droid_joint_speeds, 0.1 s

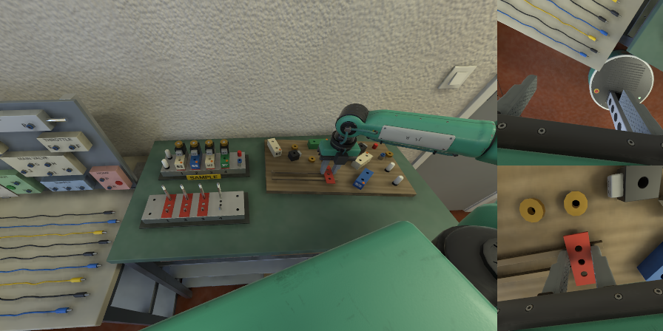R joints 81 83 -94 120 -97 80 -120, 436 -439 43, -1 0 -100, -38 -93 1, 29. L joints 7 99 16 123 111 -104 36, 382 447 290, 0 0 -100, 0 -100 0, 110. Torso joints 622. Base. Head -20 49. Camera 127 -27 561, 62 -23 -75, -34 -94 0

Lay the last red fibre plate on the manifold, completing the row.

[0.08, -0.26, 0.16, 0.23, 0.08, 0.24, 0.47, 0.83, -0.01, 0.01, 0.00, -0.01, 0.00, 0.01, -0.01, 0.00, 0.000, 0.000, 0.000, 0.00, 0.00, 0.00]
